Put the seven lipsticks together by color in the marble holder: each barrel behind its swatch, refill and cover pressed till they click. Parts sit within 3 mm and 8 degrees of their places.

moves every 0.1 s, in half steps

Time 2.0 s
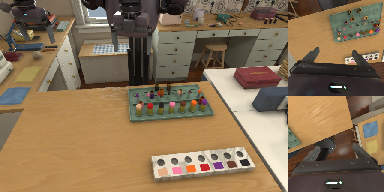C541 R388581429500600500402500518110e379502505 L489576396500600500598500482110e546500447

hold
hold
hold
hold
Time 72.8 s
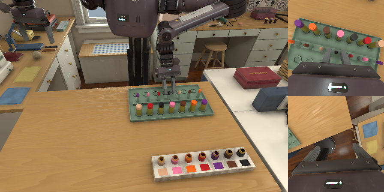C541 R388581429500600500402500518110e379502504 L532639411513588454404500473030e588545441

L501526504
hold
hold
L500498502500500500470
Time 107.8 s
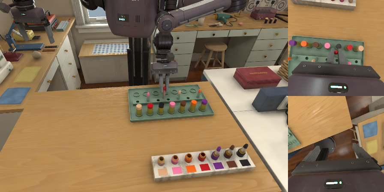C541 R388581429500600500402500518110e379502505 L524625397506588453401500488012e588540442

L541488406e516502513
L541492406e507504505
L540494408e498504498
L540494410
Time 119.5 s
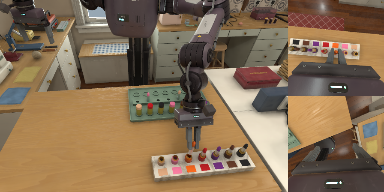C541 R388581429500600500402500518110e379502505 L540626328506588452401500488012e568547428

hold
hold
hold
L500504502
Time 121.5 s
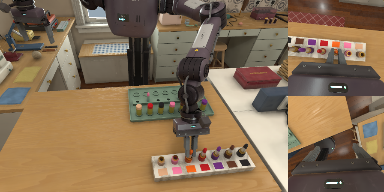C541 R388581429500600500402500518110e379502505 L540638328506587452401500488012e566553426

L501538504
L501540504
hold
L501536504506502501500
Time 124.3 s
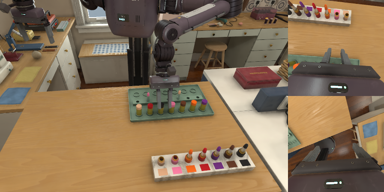C541 R388581429500600500402500518110e379502505 L520626376505587452401500489031e582543436

L458516598e472492484
L458514598e457476479
L459514596e445464477
L462512588e437464477
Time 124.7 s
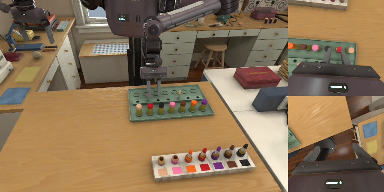C541 R388581429500600500402500518110e379501505 L511629397505587452401500489031e574538432

L472510570e440464484
L482508549e451472490
L493504527e473486495
hold
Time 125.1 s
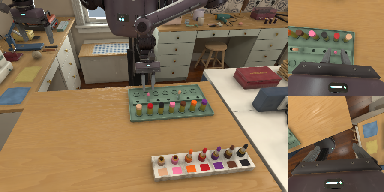C541 R387581429500600500402500518110e379501505 L506631408506587452401500489031e564532430

L502500502
hold
hold
L502498502
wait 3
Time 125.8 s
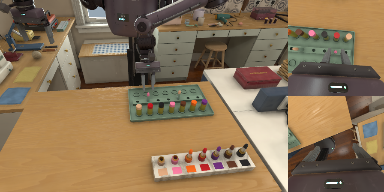C541 R388581429500600500402500518110e379501505 L506631408505588452401500489031e564532430

L502524500
L502548500
L502554500
L502544500
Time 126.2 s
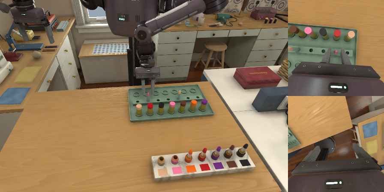C541 R388581429500600500402500518110e379501505 L506639408505588452401500489031e562537427

L504526503
hold
hold
L502498502500500500469
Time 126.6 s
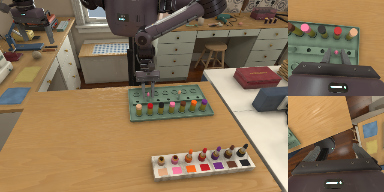C541 R388581429500600500402500518110e379501505 L506643408505588452401500489031e561540427

hold
hold
hold
hold
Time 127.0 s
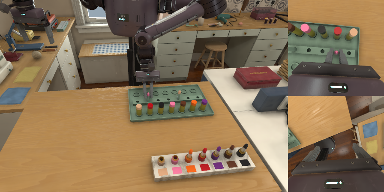C541 R388582429500600500402500518110e379501504 L506643408505588452401500489013e561540427

hold
hold
hold
L502496502
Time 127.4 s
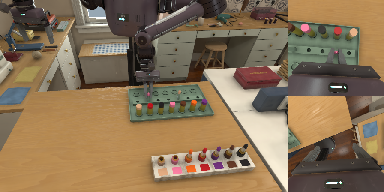C541 R388581429500600500402500518110e379501505 L506643408505588452401500489012e561540427

L502478502
L502454498
L505436483e522460521
L511428463
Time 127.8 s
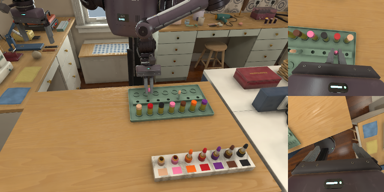C541 R388582429500600500402500518110e379502505 L507632405505588452401500489012e564534429

L518440440
L524460419
L526476407
L529486404
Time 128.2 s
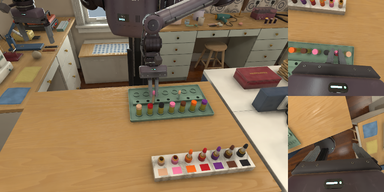C541 R388581429500600500402500518110e379502504 L512624387505588453401500489012e573532434

L529492406e506506501
L527494405e496502497
L527492405
L526494407
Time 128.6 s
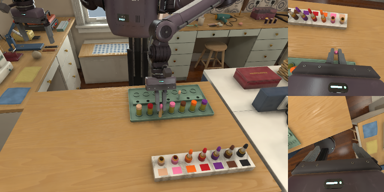C541 R388581429500600500402500518110e379502505 L518623366505588453401500489012e573533434

L526494407e485528483
L527496405e480530480
L529496406
L526496407
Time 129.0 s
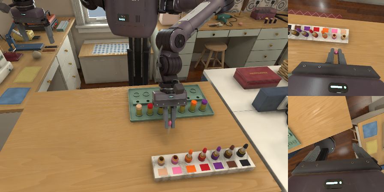C541 R388581429500600500402500518110e379501505 L524623344505588453401500489012e569538430

L526498411
L522502419
L516508440
L511514463
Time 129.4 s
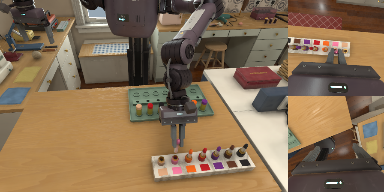C541 R388582429500600500402500518110e379502505 L528624328505588453401500489012e559542425

L507512487
L502506498
hold
L501500504
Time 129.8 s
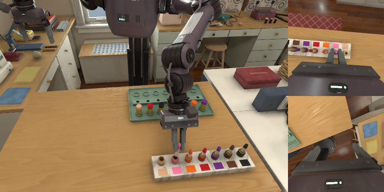C541 R388581429500600500402500518110e379502505 L528626327505588452401500489012e557544425

hold
hold
L499506504
L499512504
L501514504
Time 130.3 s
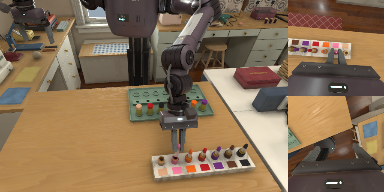C541 R388581429500600500402500518110e379502505 L528627327505588452401500489012e557545424

L501514504
L501516504
L502516502
hold
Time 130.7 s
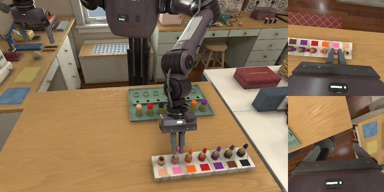C541 R388581429500600500402500518110e379502505 L528631327505588452401500489012e557547424

hold
L499498504
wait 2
L502498502
L502504502
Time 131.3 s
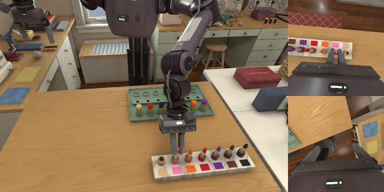C541 R388581429500600500402500518110e379502505 L528632327505588452401500489012e557547424

L502516502
L502522502
L501522504
L501522504
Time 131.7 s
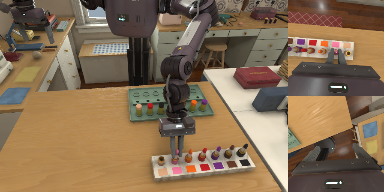C541 R388581429500600500402500518110e379502505 L528636327505588452401500489012e556550424

L502524502
L502524502
L503532505
L503538505
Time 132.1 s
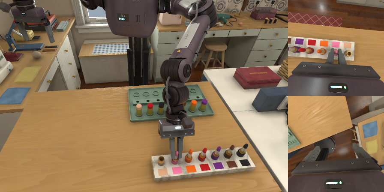C541 R388581430500600500402500518110e379501505 L528638327506587451401500488012e556551423

hold
hold
hold
hold
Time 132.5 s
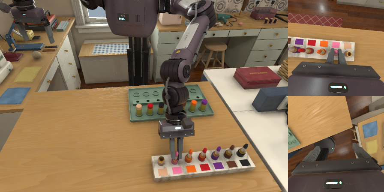C541 R387582429500600500402500518110e379501504 L528638326506586450401500488012e555552423

L503516507
L503502507506500501516
L501498506
hold
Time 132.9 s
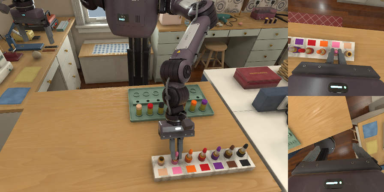C541 R388582428500600500402500518110e379502504 L528638326506588452401500488012e556551423

hold
hold
hold
L504494503
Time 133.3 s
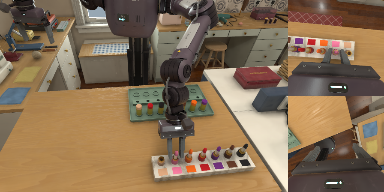C541 R388581429500600500402500518110e379502505 L528638327506588452401500488028e556551423

L504476503
L503452505
L503430517500494500500e505460507
L508422534500488500500e514452511
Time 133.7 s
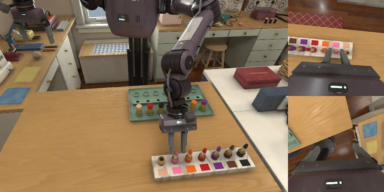C541 R388581429500600500402500518110e379502505 L528629328506588452401500486028e558545425

L514450564500484500500e541462520
L519488591500484500500
L523510602500484500500
L524512605500484500503
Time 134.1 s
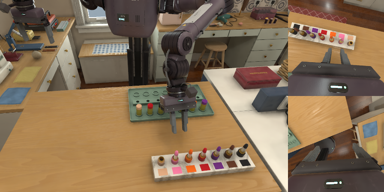C541 R388581429500600500402500518110e379501505 L532623345512587453403500475028e571539431

L522512604502484500500
L520512604502484500500e542498527
L520514604502484500500e532498523
L520512604500484500500
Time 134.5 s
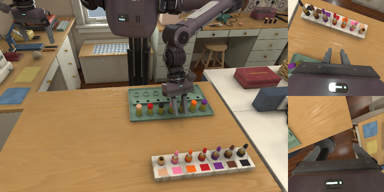C541 R388581429500600500402500518110e379502505 L537626368517588455407500463031e582538438

L520512606500484500500
L520514606502484498500
L522514604502484498500
L520512604502484500500e515498515
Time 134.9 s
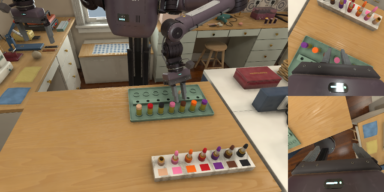C541 R388581429500600500402500518110e379502505 L541628390523588457412500453031e589540443

L519512600502486500500e504484511
L518510593500486500500e499486506
L516508576500490500500e501498504
L510506553e505502505
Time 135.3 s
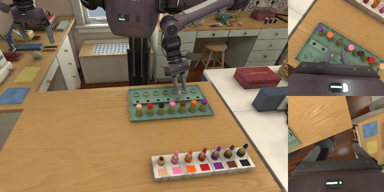C541 R388581429500600500402500518110e379502504 L545630410526587459417499445031e591538446

L507504528
hold
hold
hold
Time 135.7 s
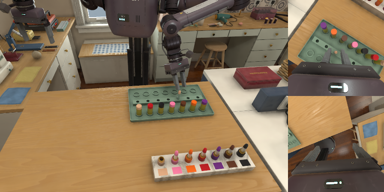C541 R388581429500600500402500518110e379502504 L545631413526588460417499444031e592538446

hold
hold
L500524502
L500548502
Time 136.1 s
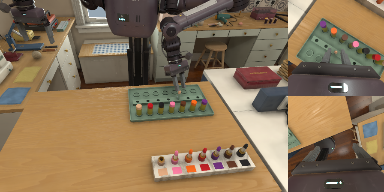C541 R388581429500600500402500518110e379502504 L545635413526588460417500444031e592539445

L500554500
L500546502
L500526502500500500500
hold
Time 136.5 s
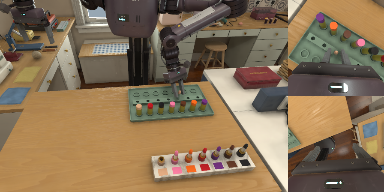C541 R388581429500600500402500518110e379502504 L545643413527588460417500444031e589544442

hold
L502498502500500500469
hold
hold
